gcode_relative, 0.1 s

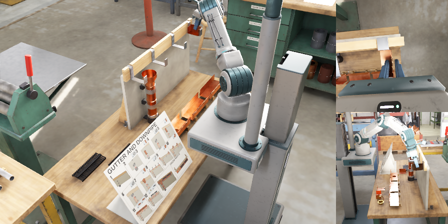R 532 -546 359, 28 0 -96, -1 -100 0, 15. Base. Camera -311 1072 1211, 43 -64 -64, -85 -53 -4

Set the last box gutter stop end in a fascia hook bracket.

G91 G1 X-4.5 Y1.1 Z15.0
